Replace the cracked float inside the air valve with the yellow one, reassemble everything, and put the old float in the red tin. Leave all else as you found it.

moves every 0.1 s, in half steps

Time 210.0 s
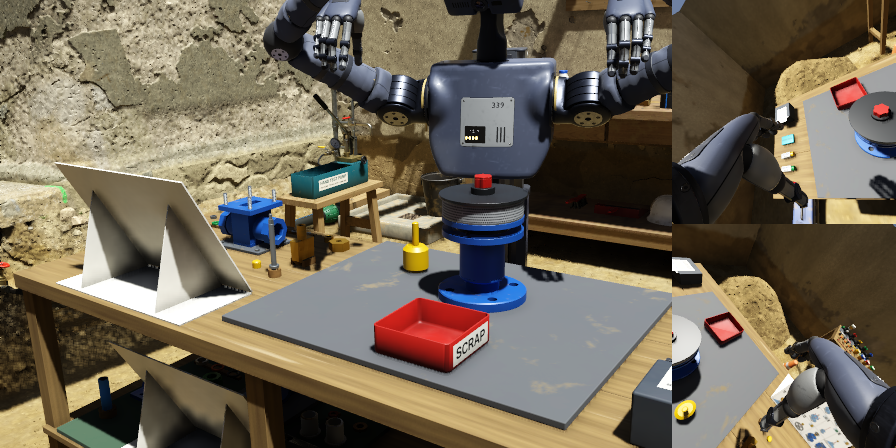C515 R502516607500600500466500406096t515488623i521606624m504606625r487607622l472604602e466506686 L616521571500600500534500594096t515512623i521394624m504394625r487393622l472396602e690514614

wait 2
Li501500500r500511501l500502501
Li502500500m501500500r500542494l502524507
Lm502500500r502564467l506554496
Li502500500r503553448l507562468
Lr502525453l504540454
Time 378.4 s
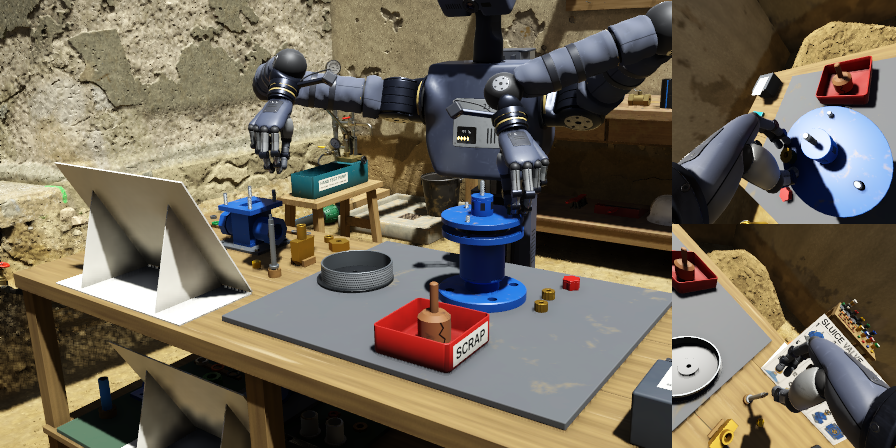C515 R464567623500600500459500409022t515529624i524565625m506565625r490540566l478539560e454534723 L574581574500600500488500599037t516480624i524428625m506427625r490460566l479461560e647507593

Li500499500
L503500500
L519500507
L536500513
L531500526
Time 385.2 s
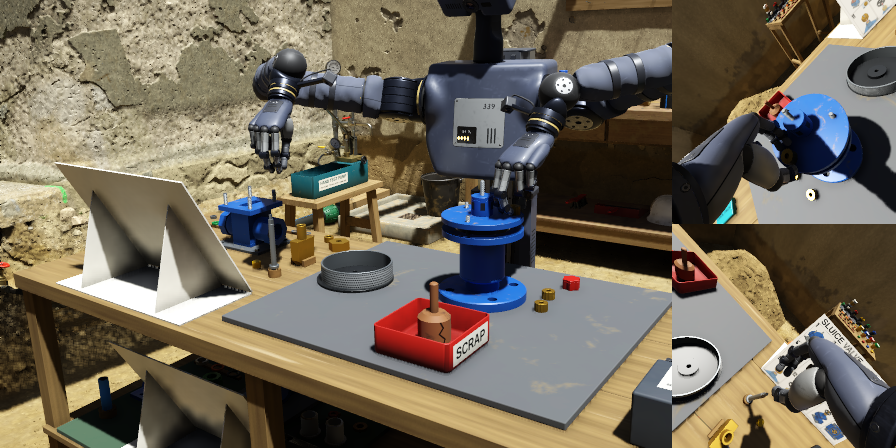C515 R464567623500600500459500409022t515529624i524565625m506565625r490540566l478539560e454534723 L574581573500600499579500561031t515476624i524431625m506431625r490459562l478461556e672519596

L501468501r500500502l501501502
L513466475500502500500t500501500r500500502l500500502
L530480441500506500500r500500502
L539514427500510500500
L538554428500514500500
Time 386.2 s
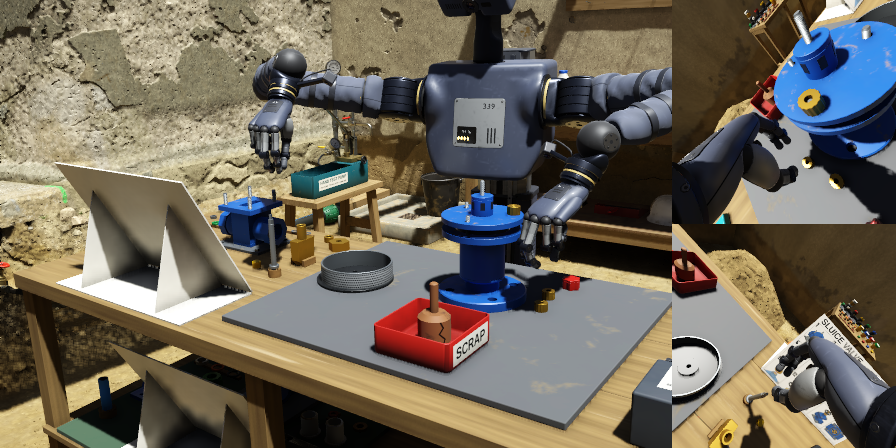C515 R464567623500600499459500409022t515529624i524565625m506565625r490540566l478539560e454534723 L583604556501600500588499547034t515477624i524428625m506429625r490460566l478461559e676534594

L500572500499510501500e493542490
L500542500499506501500
L500516500
hold
hold
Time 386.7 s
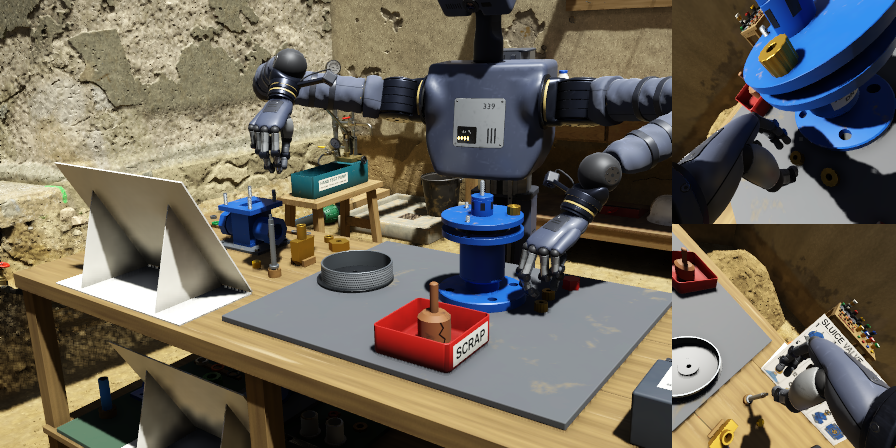C515 R464567623500600500459500409022t515529624i524565625m506565625r490540566l478539560e454534723 L583615555500600500591500542034t515477624i524428625m506429625r490460566l478461559e675540593

hold
L501514501
L500528503
L499534501
L499530501
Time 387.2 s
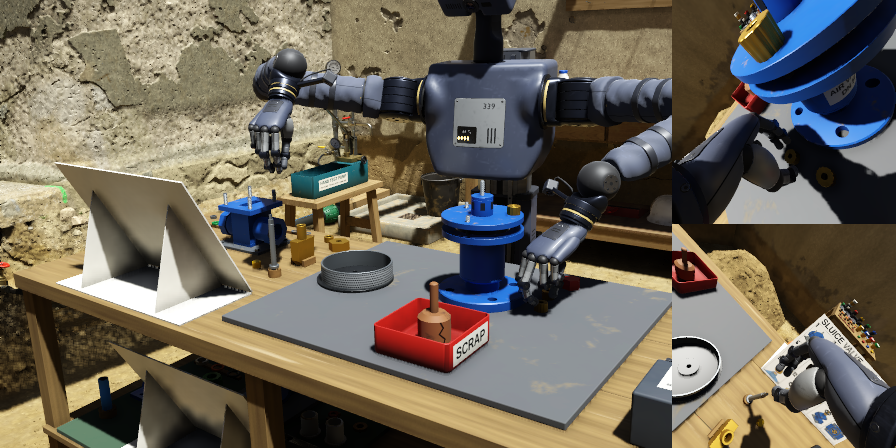C515 R464567623500600500459500409022t515529624i524565625m506565625r490540566l478539560e454534723 L583619556500600500591500542034t515477624i524428625m506429625r490460566l478461559e674541592

L500518500
L500506500
hold
Lt500497500i500503500m500503500
Lt500489500i500511500m500511500
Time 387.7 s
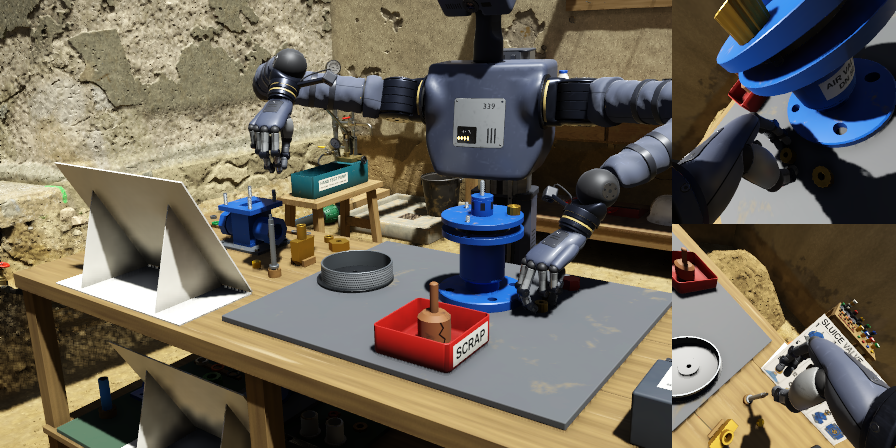C515 R464567623500600500459500409022t515529624i524565625m506565625r490540566l478539560e454534723 L583622556500600500591500542032t515476624i524430625m506430625r490460566l478461559e674542591

Lt500489500
Lt500499500i499500500m500499500
Lt500494498i499501499m500501499r500500499
Lt501488496i499504498m500504498r500500497l501499498
Lt501483495i499509498m500509497l501499497
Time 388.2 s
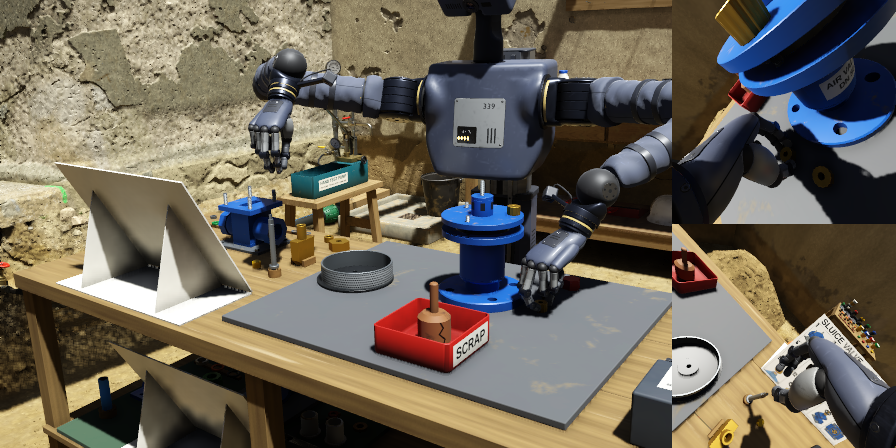C515 R464567623500600500459500409022t515529624i524565625m506565625r490540566l478539560e454534723 L583622556500600500591500542017t515468623i524436625m506436624r490459564l479461558e674542591

Lt501488496i499507498m500507498r500500497
Lr500500497l501500498
Li499507498l500500498
Lr500500497l500500498
L500498500t501488497l500500498
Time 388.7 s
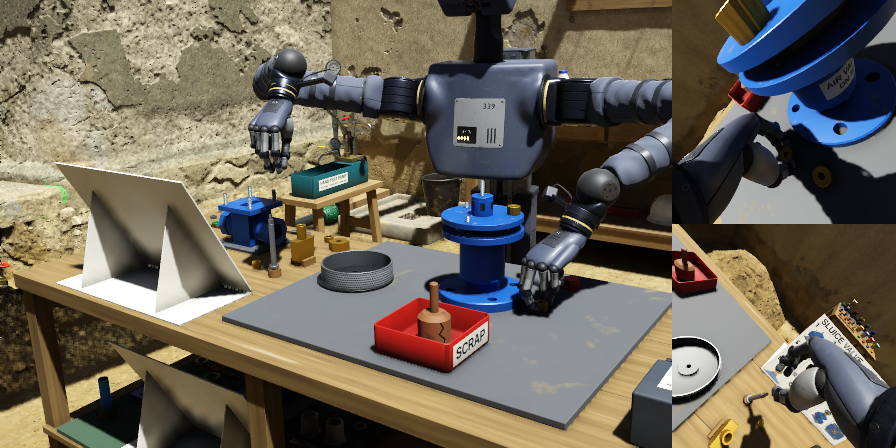C515 R464567623500600500459500409022t515529624i524565625m506565625r490540566l478539560e454534723 L583622556500600500591500542016t515468623i523436625m507437624r490460560l479460554e674542591

L500490500r500500497l500499498
L500476500
L500446500
L499420501r499499498l500499498
L500404503e513470512
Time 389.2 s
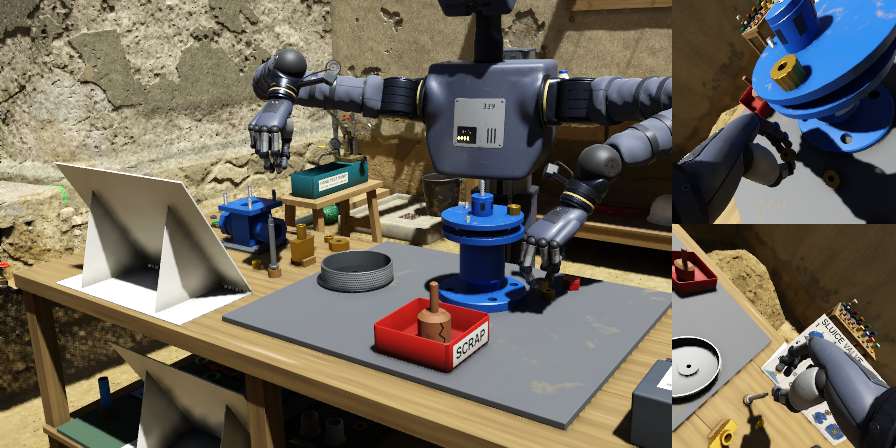C515 R464567623500600500459500409022t515529624i524565625m506565625r490540566l478539560e454534723 L583608556500600500591500542016t515468624i523436625m507437625r490459557l478459552e676539593

L500398503t501487496m499506498e511464512
L497398503500502500500t502486495i499507498r500498499l500499499e507466510
L491400502t502485495i499508498m499507497
L477404504
L460412512
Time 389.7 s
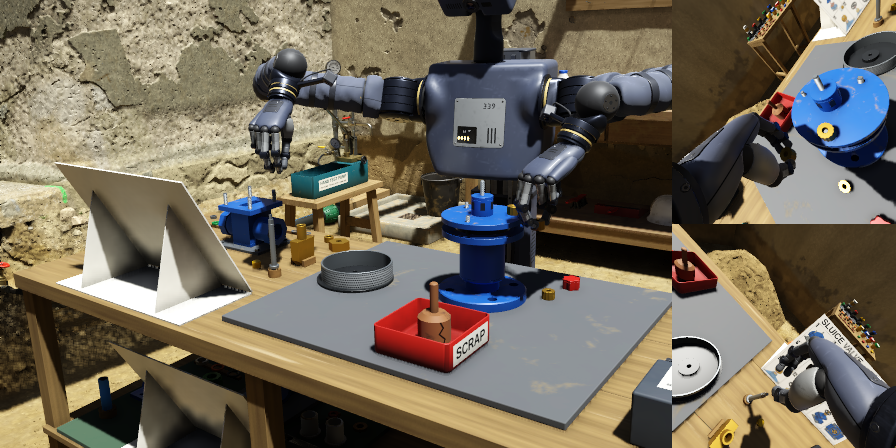C515 R464567623500600500459500409022t515529624i524565625m506565625r490540566l478539560e454534723 L579581557500600500591500541016t516467623i524436625m506437624r490457556l478458551e677531595

L437432519
L417452524e432456478
L406474527500502500500e423458477
L408490526500502500500e423468480
L426500523t500486496m500506498
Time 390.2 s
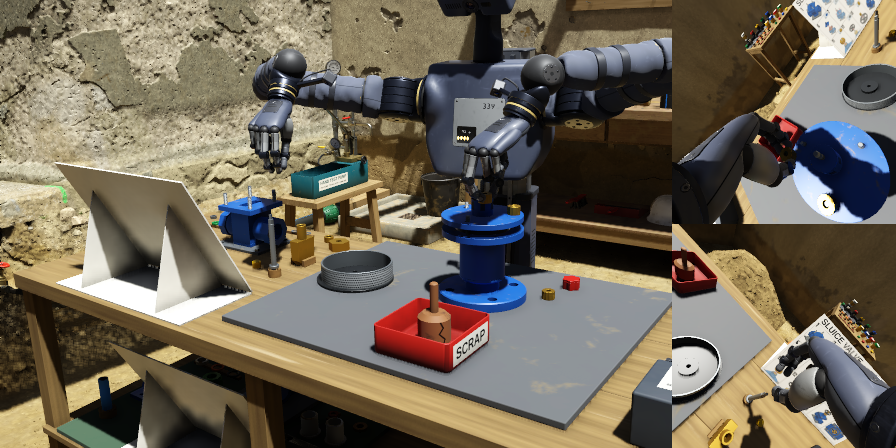C515 R464567623500600500459500409022t515529624i524565625m506565625r490540566l478539560e454534723 L557572563501600500591499541016t516467623i524436625m506437624r490457556l478458551e659520590

L447500515
L473498508
hold
L501500501
hold
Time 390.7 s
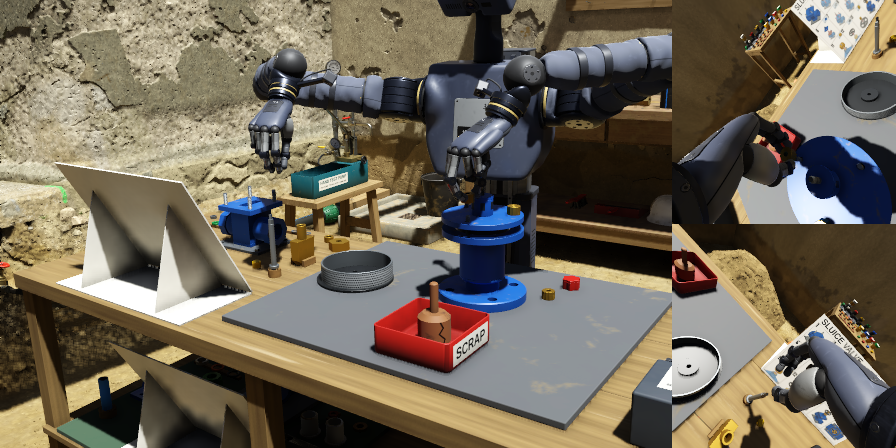C515 R464567623500600500459500409022t515529624i524565625m506565625r490540566l478539560e454534723 L552572565500600500591500541016t515467624i524436625m506437625r490457556l478458551e653519588

L500500500
hold
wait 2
L501508501
L501518501
L501526501
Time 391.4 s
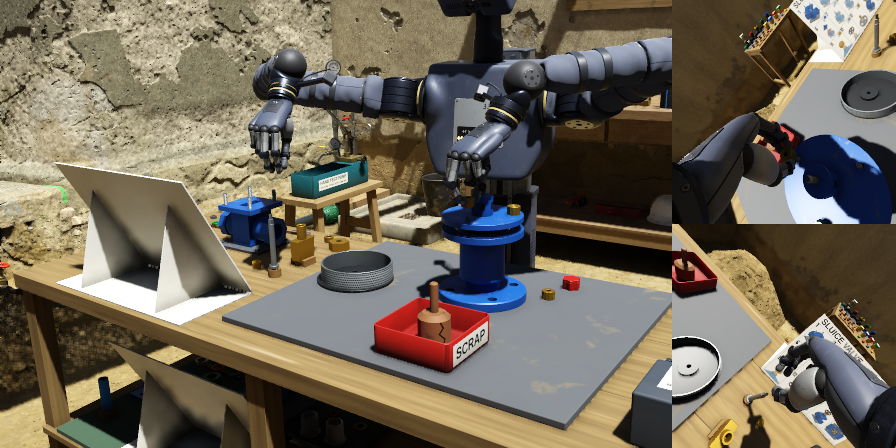C515 R464567623500600500459500409022t515529624i524565625m506565625r490540566l478539560e454534723 L552575565500600500591500541016t515467624i524436625m506437625r490457556l478458551e653520588

L500528500
L500526500
L500520500
L501512501
hold
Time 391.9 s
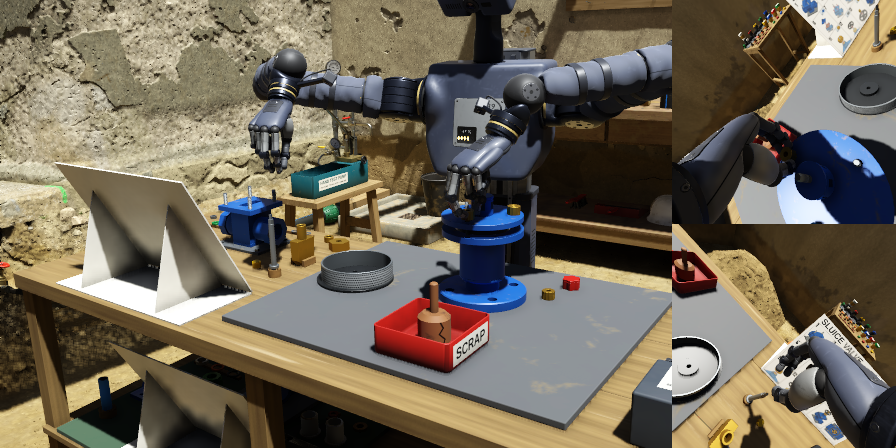C515 R464567623500600500459500409022t515529624i524565625m506565625r490540566l478539560e454534723 L552580565500600500591500541016t515467624i524436625m506437625r490457556l478458551e653522587

hold
L500502500500534500500
L500502500500566500500e502568482
L499502499500580500500e490594477
L500502500501588499500e467592478
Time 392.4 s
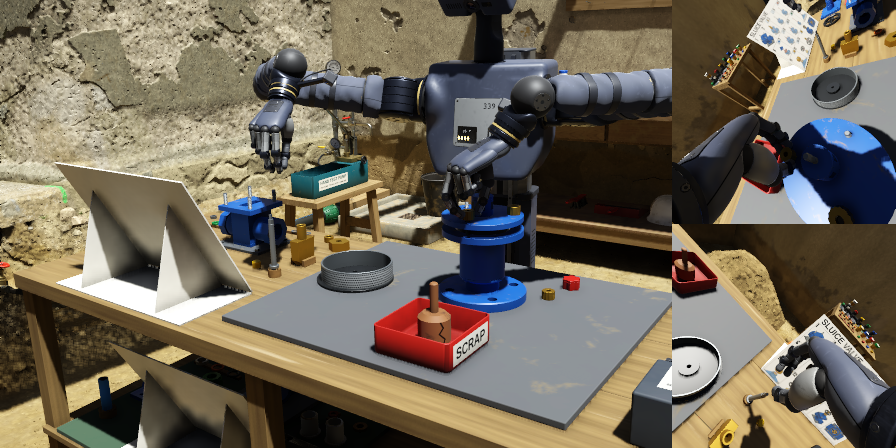C515 R464567623500600500459500409022t515529624i524565625m506565625r490540566l478539560e454534723 L552580565500600499600500494016t515468624i524437625m506438624r490457556l478458551e652534584

L500502500501588499500t501489496i499506498m500505498
L499502501501558501500t500496499i500502499m500502499
L500500503500522500500t500501500i500499500m500499500
Lt499501500i500497500m500497500
Lt500502500i500496500m500496500
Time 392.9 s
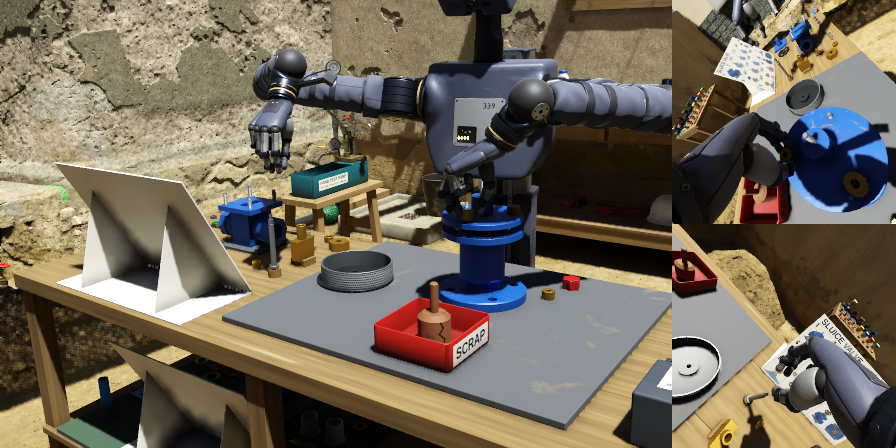C515 R464567623500600500459500409022t515529624i524565625m506565625r490540566l478539560e454534723 L552580565500600500592500461020t515470624i524435625m506436624r490457556l478458551e645542582

Lt500504500i500495500m500495500
Lt500510500i500493501m500491501r500502504l500502504
Lt500508500m501493501r500501504l500501503
Lr500502507l501502506
Ll501501503
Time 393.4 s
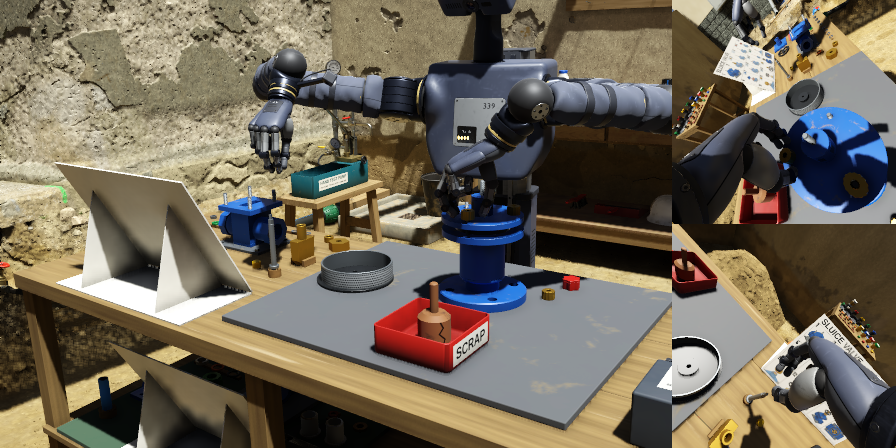C515 R464567623500600500459500409022t515529624i524565625m506565625r490540566l478539560e454534723 L552580565500600500592500461037t515479624i524428626m506427625r490459561l478460555e645542582

Lt500501500i500499500r500500504
Lr500500502l500500502
Lr500500502
Lr500500502
Lr500500502l500500502
L499500496
L494502478
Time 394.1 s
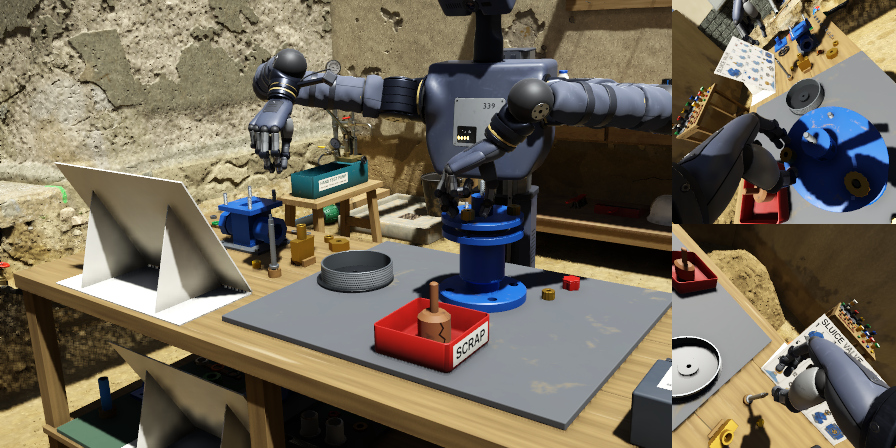C515 R464567623500600500459500409022t515529624i524565625m506565625r490540566l478539560e454534723 L551580564500600500592500461038t515479624i524427626m506427625r490459566l478460559e644542582

L491502460l501501501
L504502459
L520500474
L531500507
L532498536
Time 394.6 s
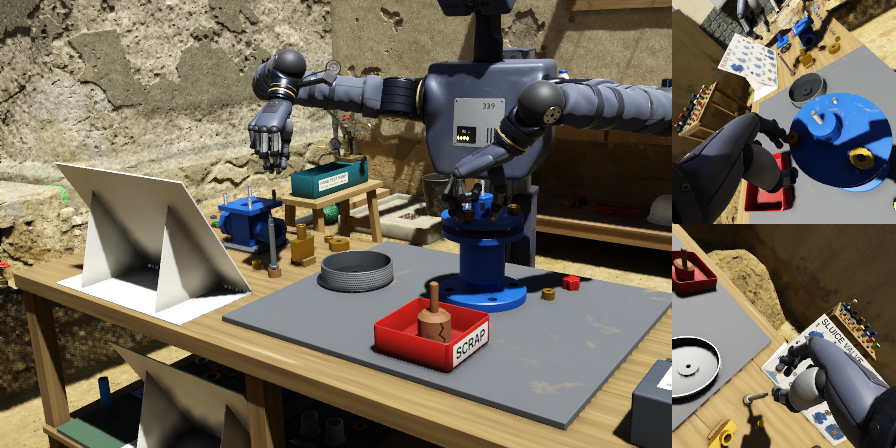C515 R464568623500600500459500409022t515529624i524565625m506565625r490540566l478539560e454534723 L554581559500600500592500461040t515479624i522421626m506427625r490459566l479461560e644543582

L533500551500502500500
L531500553i501510499
L508500541i501512498e510494502
L481502517i500504499m501511498e478490496
L462500472i501500500m500509498
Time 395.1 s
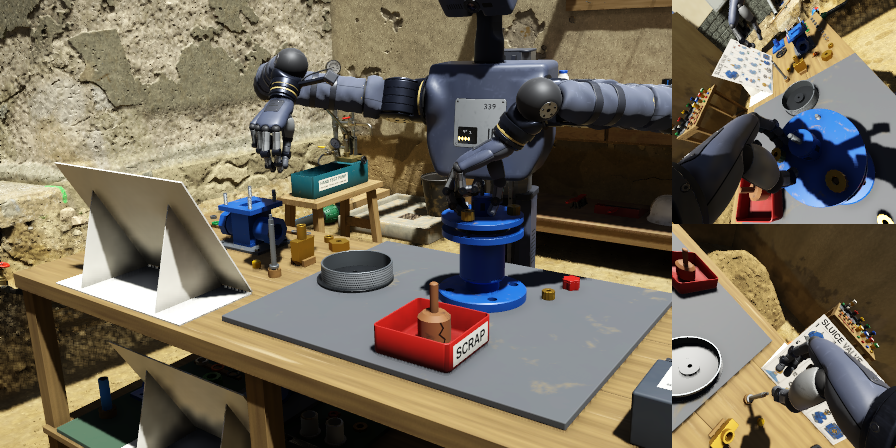C515 R464567623500600499459499409022t515529624i524565625m506565625r490540566l478539560e454534723 L555580567500600500592500460037t515480624i524429625m506427625r490459566l479461560e649543583

L460502437i500498501
L486502443m500502500
L516502470m500498500
L534498508m500497501
L535498536
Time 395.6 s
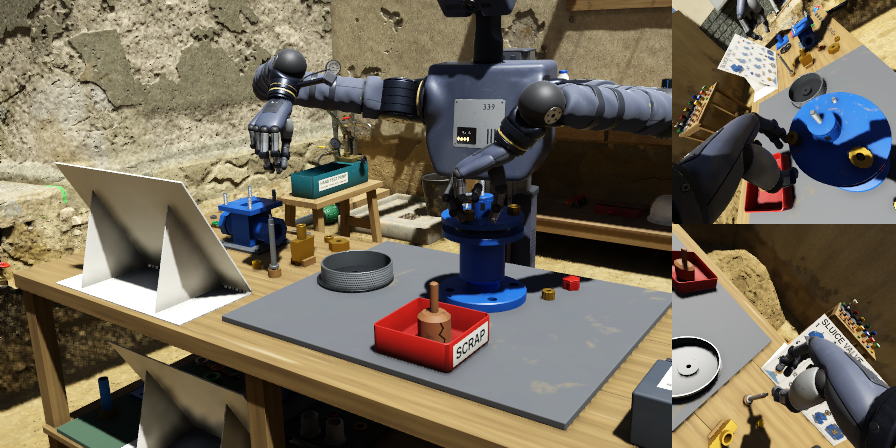C515 R464567623500600500459500409022t515529624i524565625m506565625r490540566l478539560e454534723 L555581559499600499592500461041t515480624i522421626m506427625r490459566l479461560e644544582

L533500551e551496508
L530500554i501511499e542492508
L508500541i500512498
L479500519i500505499m501511498
L460502474i501500500m500509498
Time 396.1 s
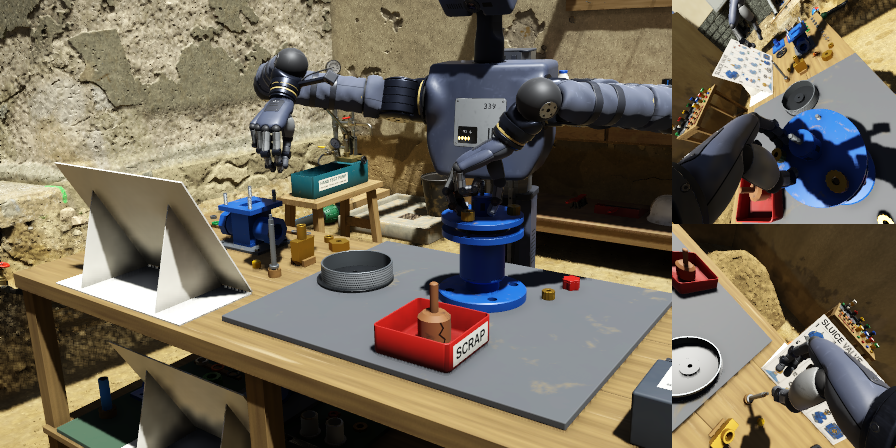C515 R465567623500600499459499409022t515529624i524565625m506565625r490540566l478539560e454534723 L555580567500600499592500460037t515480624i524429625m506427625r490459566l479461560e649543583

L461504438i500498501m500504499
L486502443m500501500
L517498468m500498500
L534496508
L535498536m500498500e546496507
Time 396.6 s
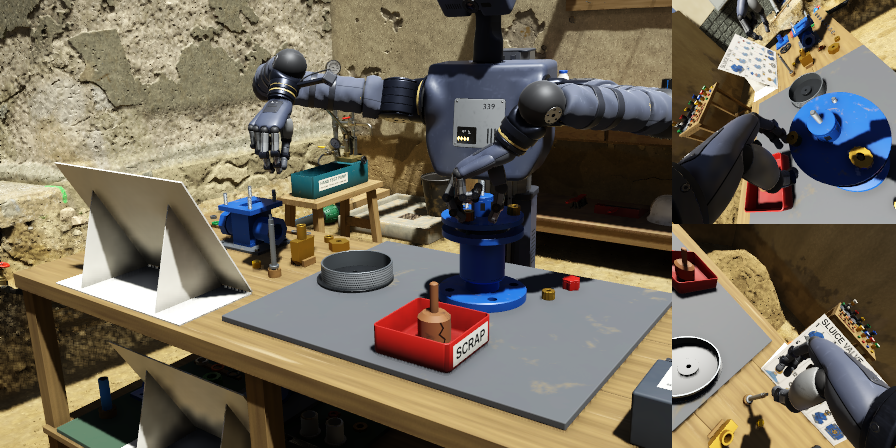C515 R464567623500600500459500409022t515529624i524565625m506565625r490540566l478539560e454534723 L555581559499600499592500461040t515480624i521421626m506427625r490459566l479461560e644544582

L531502553e551494508
L528500555i502510499
L508500541i501512499
L481502517i500504499m501510499
L462502472i501500500m501509499
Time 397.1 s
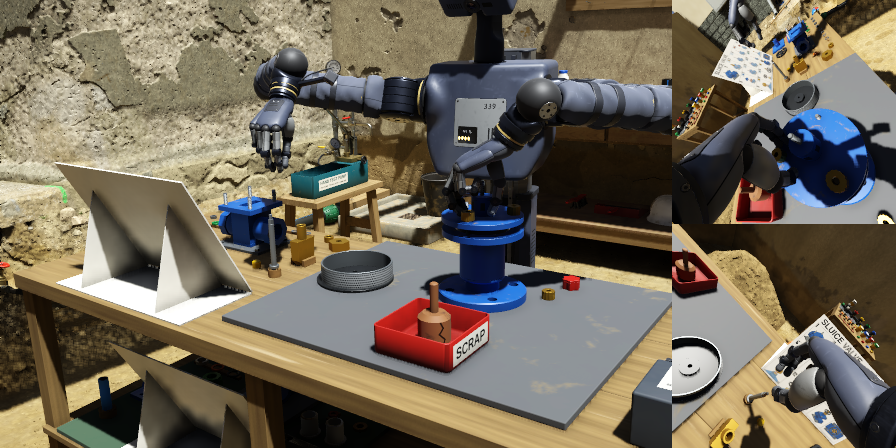C515 R465567623500600499459499409022t515529624i524565625m506565625r490540566l478539560e454534723 L555581567500600500592500460037t515480624i524429625m506426625r490459566l479461560e649543583

L461502438i500498500m500504499
L488502444m500501499
L516500470m500498500
L532498506e531492505
L535498536e546492507
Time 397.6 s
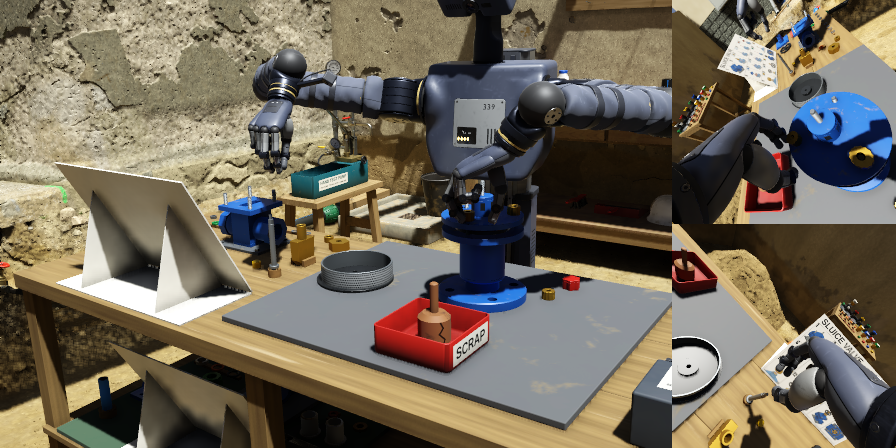C515 R464567623500600500459500409022t515529624i524565625m506565625r490540566l478539560e454534723 L555581559499600499592500461041t515480624i522421626m507427625r490459566l479461560e644543582

L531500553
L530500554i501511499
L508500541i500512499
L481500517i500504500m501510499
L462502472i501500500m500508498
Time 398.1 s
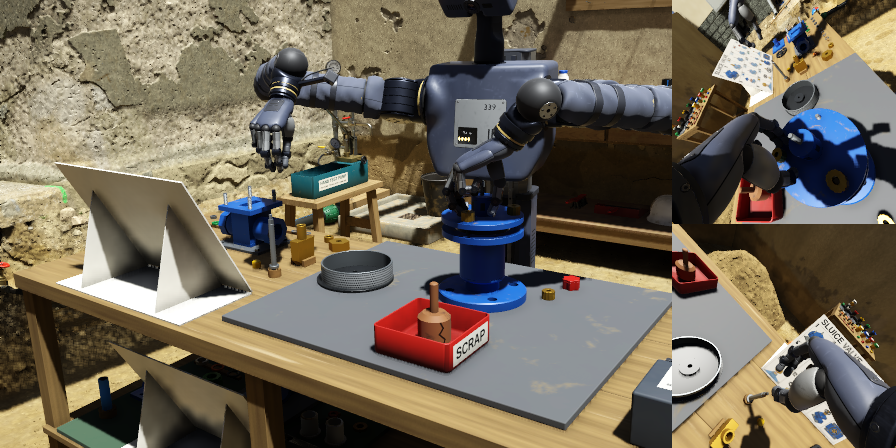C515 R465567623500600499459499409022t515529624i524565625m506565625r490540566l478539560e454535723 L555580567500600499592500460037t515480624i524429625m507426625r490459566l479461560e649543583

L461504438i500498500m500504499
L488502444i500498500m500501499
L516498470m500499500
L534496508m500498500e530492503
L535498536m500498501
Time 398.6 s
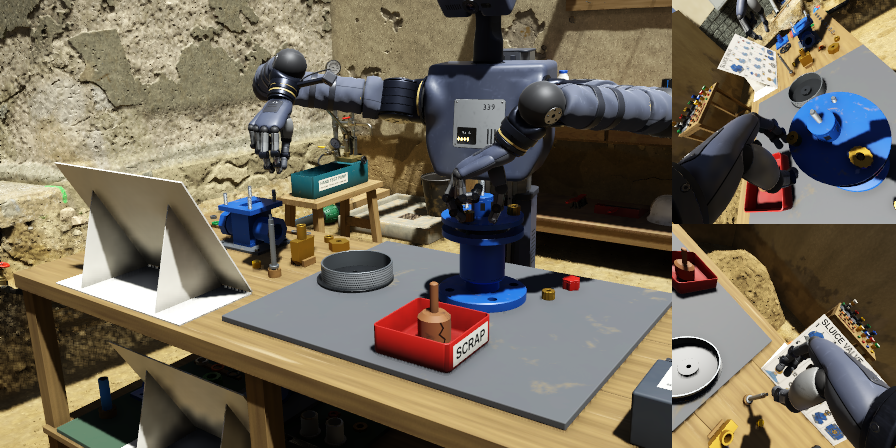C515 R464567623500600500459500409022t515529624i524565625m506565625r490540566l478539560e454534723 L555581559499600499592500461041t515480624i522421626m507427625r490459566l479461560e644543582

L530500551m500499501
L528502555i501511499
L508502541i500512499
L481502517i500505500m501510498
L462500472i501500500m500508498
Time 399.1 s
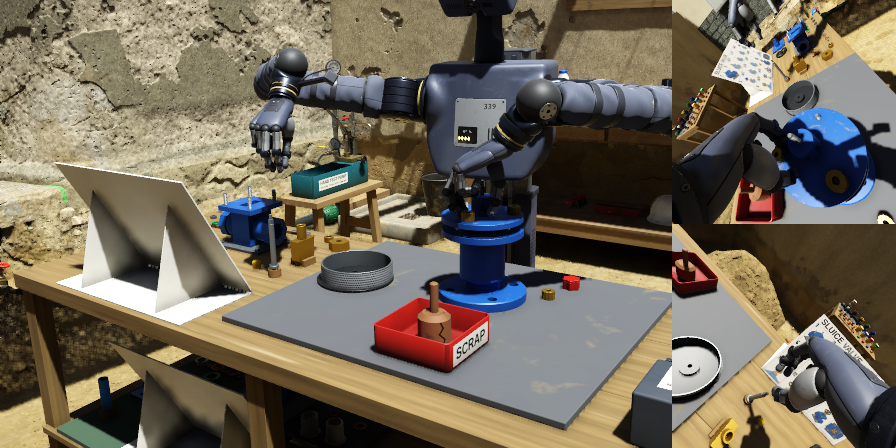C515 R465567623500600499459499409022t515529624i524565625m506565625r490540566l478539560e454534723 L555581567500600500592500460037t515480624i524429625m506427625r490459566l479461560e649543583

L461502438
L488502444i500498500m500501500e468494497
L517500471m500499500e504494502
L534496508
L533498537m500498500
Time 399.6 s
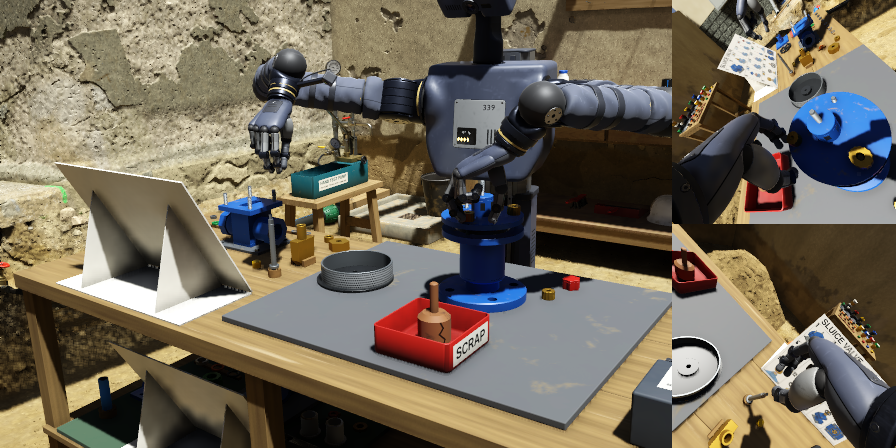C515 R464567623500600500459500409022t515529624i524565625m506565625r490540566l478539560e454535723 L555581559499600499592500461040t515480624i522421626m506428625r490459566l479461560e644543582

L530502551
L530502554i502511499
L508500541i500512499m501504500
L481502517i500504500m501510499
L462502472i500500501m500509499
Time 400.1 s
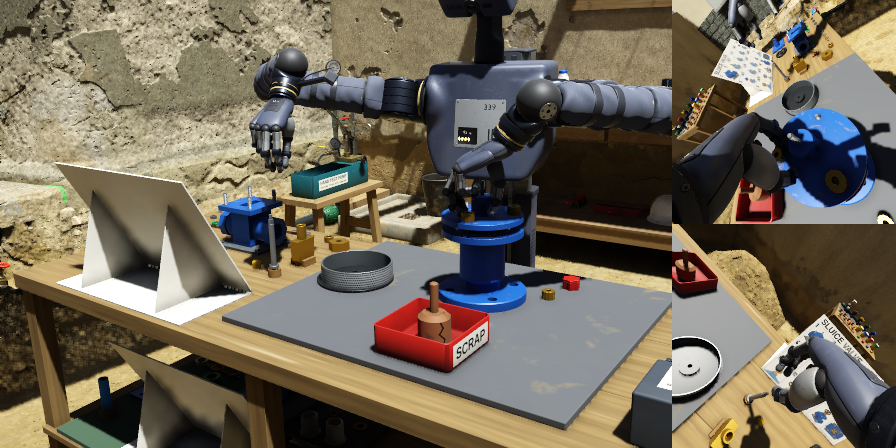C515 R465567623500600499459499409022t515529624i524565625m506565625r490540566l478539560e454535723 L555581567500600500592500460037t515480624i524429625m506426625r490459566l479461560e649544583

L461502438i500498500m500503499e441496491
L486502443i500498500m500501500e468494497
L516500470m500498500
L534498508
L529496536
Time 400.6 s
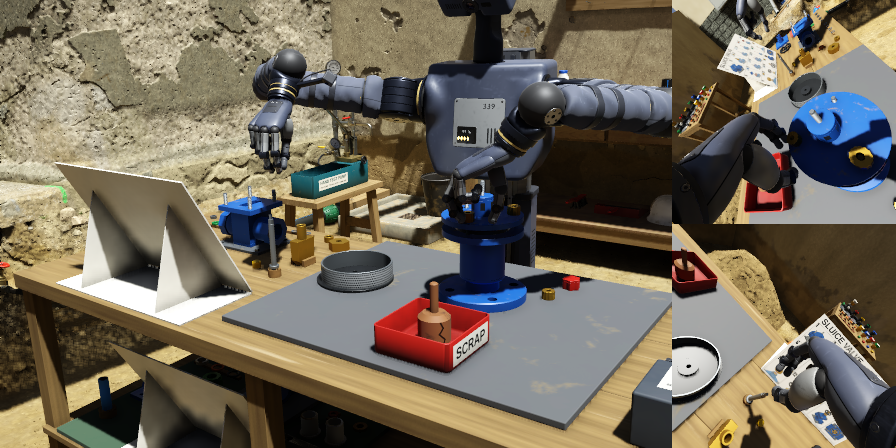C515 R464567623500600500459500409022t515529624i524565625m506565625r490540566l478539560e454534723 L555581559499600499592500461041t515480624i522421626m506427625r490459566l479461560e644543582

L500500543
L477500537i501510499
L478500520i501509499
L490500507i500502500
hold
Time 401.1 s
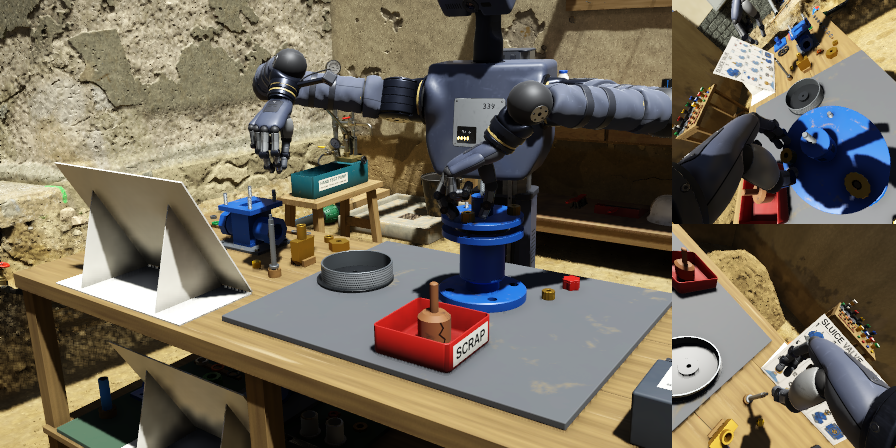C515 R464567623500600500459500409022t515529624i524565625m506565625r490540566l478539560e454534723 L551581565500600500592500460037t515480624i524428625m506427625r490459566l479461560e644543582

L500500500i500498500
L500498497i500499500
L495500480
L494500463
L505500461
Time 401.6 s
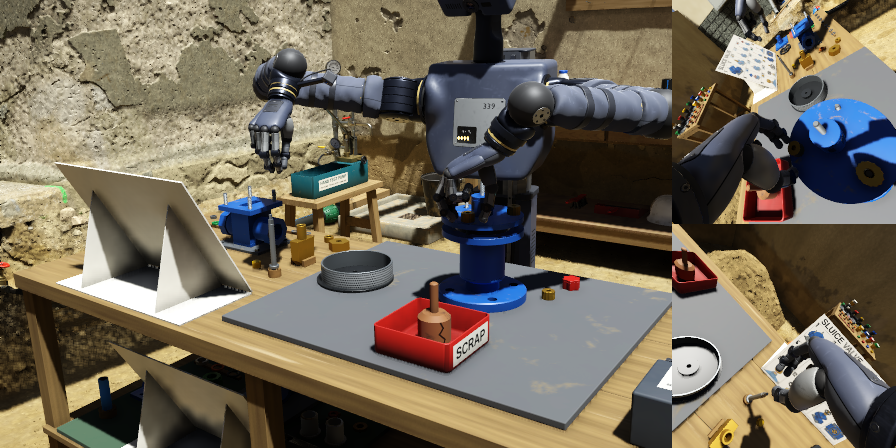C515 R464567623500600500459500409022t515529624i524565625m506565625r490540566l478539560e454534723 L551581560500600500592500460038t515480624i524427625m506427625r490459566l479461560e642544581

L523500474
L531500507e534496505
L532500536e546494507
L533500551e546500507
L530500554i502509499e542502508
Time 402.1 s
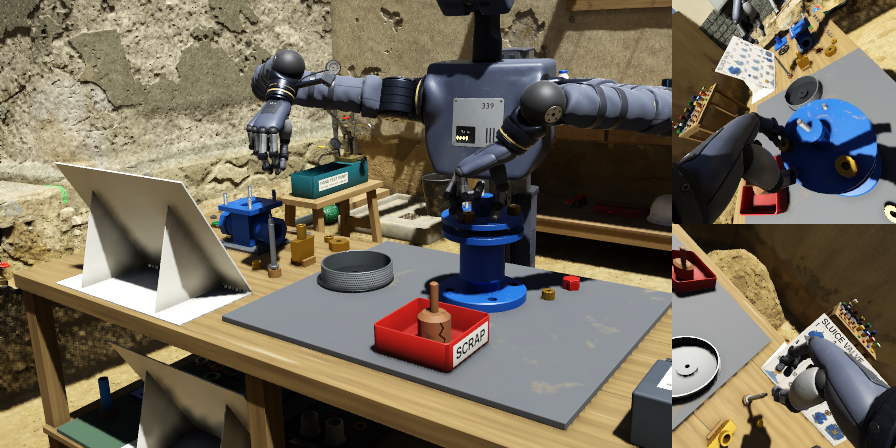C515 R463568623501600500459500409022t515529624i524565625m506565625r490540566l478539560e454534723 L556581564499600499592500461044t515480624i524422626m504419626r490459566l479461560e649543582

L508500541i501512499e510498502
L481502517i500504500m502510499e478496496
R502498496 L462500472i500500501m501509498
R496502498 L460502437i500498500m500504499
L486502443m500501500
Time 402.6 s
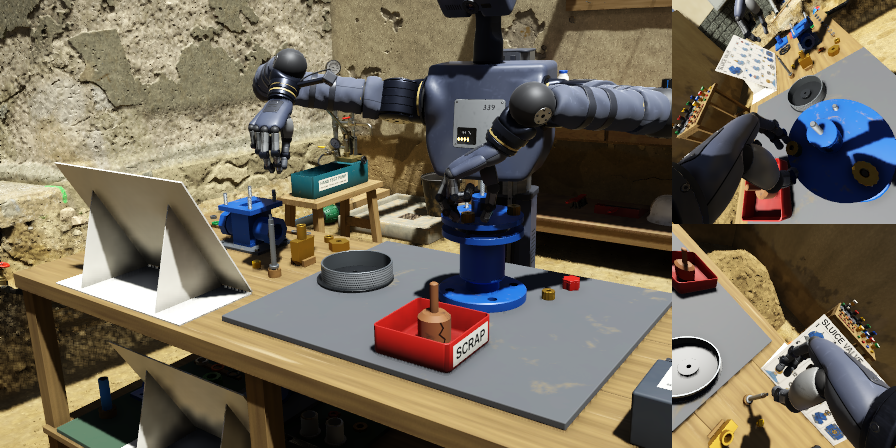C515 R464567623500600500459500409022t515529624i524565625m506565625r490540566l478539560e454535723 L551582560500600500592500460037t515480624i524427625m507429624r490459566l479461560e643543582

L516500470m500498501
L534498508
L529498536t500497500i500503500m500501500
L500500543i501503500r500500499l500500499e518496502
L477500537501496499500t501493499i501511499m499504499r500500497l500500498e494490500
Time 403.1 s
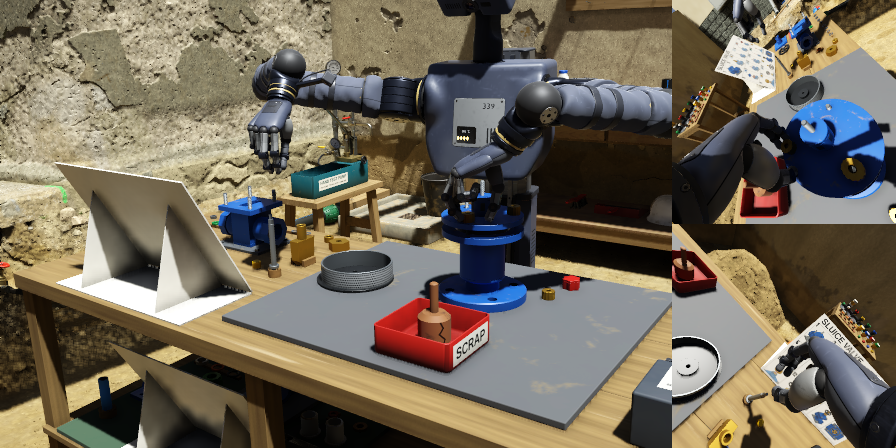C515 R463567623500600500459500409022t515529624i524565625m506565625r490540566l478539560e454534723 L553581563500600500592500461036t515477624i524425626m507429625r490459566l479461560e646544582

L479500522500468500500t501490498i499510498m499506498l501500497
R501500499 L493500507500440500500t501489498i499507499m500506498r500500497
L500498500500426500500m500505499r500500497l501499497
L500500500500424500500t500505501i501497501m500498501r500500503l500500502
L499498501501424501500t500508502i501497501m500495502r500500502l500500502e518466508
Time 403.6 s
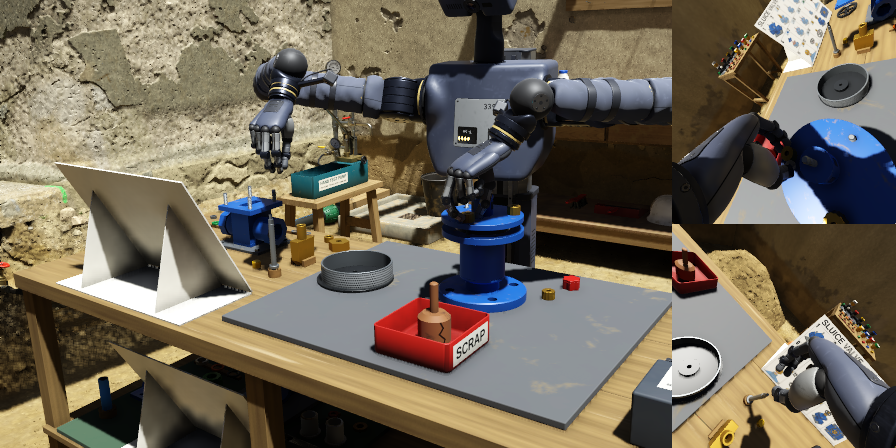C515 R464567623500600500459500409022t515529624i524565625m506565625r490540566l478539560e454534723 L552582565500600500598500519024t515471623i523431625m506434624r490460564l479461557e653539584

L497498503501428501500t500509502l500500502
L499500501499454501500t500504501r500500501l500500501
hold
L501500499t500499500l500500501
Lt500494500i500504500m500504500
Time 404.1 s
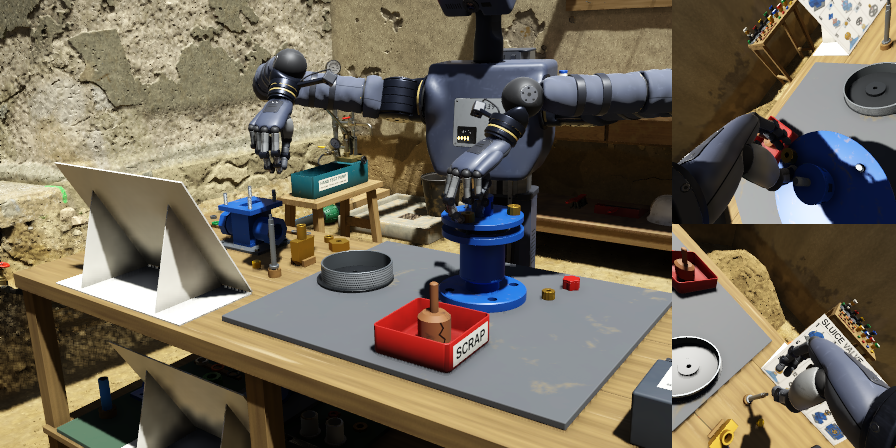C515 R464567623500600500459500409022t515529624i524565625m506565625r490540566l478539560e454534723 L551581565500600499589501545032t515477625i524430625m506430625r490460566l479461559e653534584

Li500511500m500511500
Lt500494500
Lt500495500i500505500m500505500
Lt500495500i500500499
Lt500496499i499503499m500502499
Lt501491497i499506498m500505498r500500498l500500498
Lt501488496i499509498m500508497r500500497
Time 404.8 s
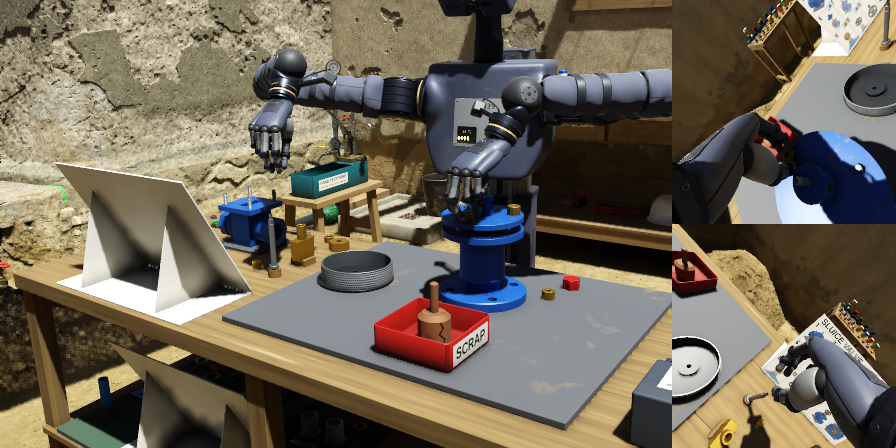C515 R464567623500600500459500409022t515529624i524565625m506565625r490540566l478539560e454534723 L551581565500600499589501545017t515470625i524438625m506439626r490460565l479461559e653534584

L500500500501506499500l501500497
L501500501501536499500t501488496r500500497l501499497
L501500501500566500500r500500497
L501500501500582500500l500500498
L501500501500588500500r500500497l500500498
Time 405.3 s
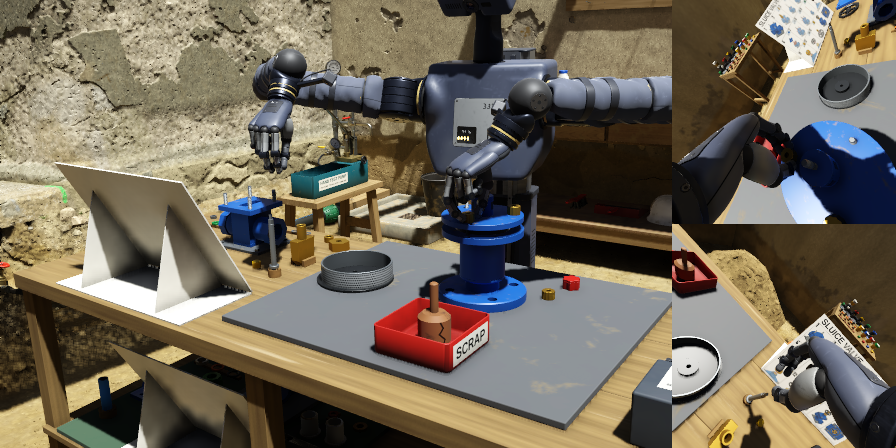C515 R464567623500600500459500409022t515529624i524565625m506565625r490540566l478539560e454534723 L551581565500600500600500505015t516469624i525439625m506440625r491460561l479460555e652539583

L500500500500590500500e450524489
L501500501500590500500r499499497l500499498
L501500501500590500500
L501500501500590500500e417506497
L501500501500590500500t499488497i498508498r500499498l500499498
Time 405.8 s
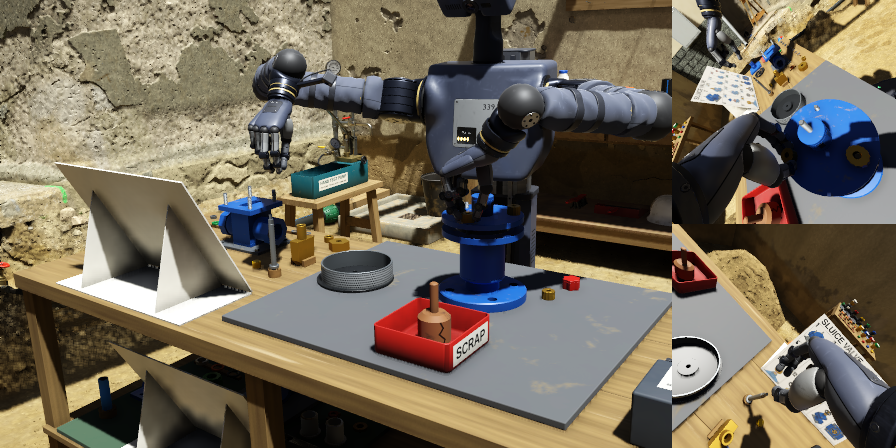C515 R464567623500600500459500409022t515529624i524565625m506565625r490540566l478539560e454535723 L551581565500600500570500429015t517469624i525439625m506440625r490459558l479459553e634544581

L501498501499586499500
L503498500499556499500
L504498502t496488497r500498499
L504498502500504500500
hold
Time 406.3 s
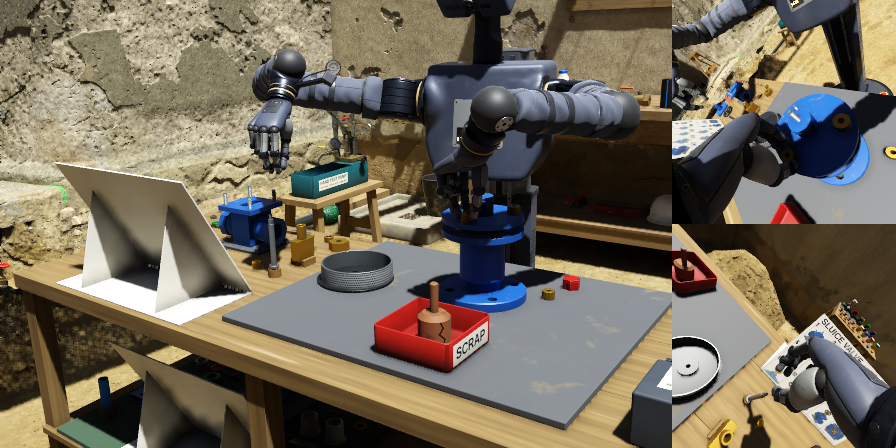C515 R464567623500600500459500409022t515529624i524565625m506565625r490540566l478539560e454535723 L551581565500600500535500406015t518470624i524439626m506441625r490457556l478459551e620544582

hold
L504500502497524500500t494488496
L506500500499546501500e453488507
L504500499500534500500
L503500500499512499500
